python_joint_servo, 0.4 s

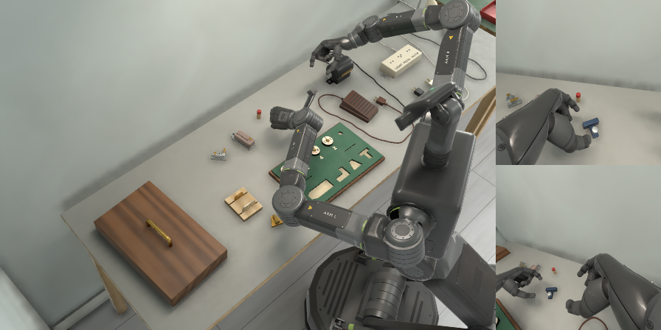R joints 0 129 -26 100 29 33 136, 483 -421 182, 14 69 -71, 98 -20 0, 33, tips 15 13 124, 14 80 125, 6 44 74, -10 40 66, -21 39 60. L joints 80 -5 -79 81 31 -67 104, 538 -236 73, 5 -58 -82, -100 -8 0, 33, tips 15 -13 125, 15 -80 125, 6 -43 74, -10 -40 66, -21 -39 60. Torso joints 191. Base. Camera 191 958 1406, 23 -56 -80, -91 -41 3
right.servo_j([-0.003, 2.245, -0.455, 1.745, 0.504, 0.579, 2.371])
right.gripper.move(0.033)
right.move_thumb(0.015, 0.013, 0.124)
right.move_index(0.014, 0.080, 0.125)
right.move_middle(0.006, 0.044, 0.074)
right.move_ring(-0.010, 0.040, 0.066)
right.move_little(-0.021, 0.039, 0.060)
left.servo_j([1.400, -0.080, -1.379, 1.411, 0.540, -1.165, 1.815])
left.gripper.move(0.033)
left.move_thumb(0.015, -0.013, 0.125)
left.move_index(0.015, -0.080, 0.125)
left.move_middle(0.006, -0.043, 0.074)
left.move_ring(-0.010, -0.040, 0.066)
left.move_little(-0.021, -0.039, 0.060)
torso.move(0.191)
base.move(0.000, 0.000, 0.000)

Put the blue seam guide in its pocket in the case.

right.servo_j([-0.001, 2.246, -0.456, 1.745, 0.505, 0.580, 2.372])
right.move_middle(0.007, 0.044, 0.074)
left.servo_j([1.417, -0.085, -1.423, 1.396, 0.537, -1.152, 1.870])
left.move_index(0.015, -0.079, 0.125)
left.move_middle(0.006, -0.044, 0.074)
left.move_little(-0.021, -0.038, 0.059)
